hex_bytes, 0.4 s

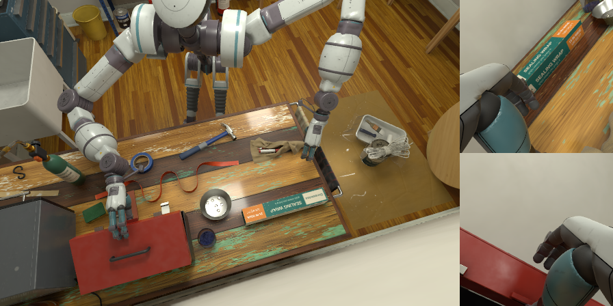R -382 952 161, 20 62 -76, 10 -79 -61, 73, tips 21 11 154, 30 104 155, 6 104 155. L 368 1059 553, 0 100 -3, 18 3 98, 75, tips 21 -10 153, 30 -106 155, 6 -106 155. Base. Camera 1192, 0 90 44, 100 0 0

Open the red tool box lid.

806A088359557DD84E6E18008008008008008008008008008008008008008008005D5800800800800800800800800800800800800
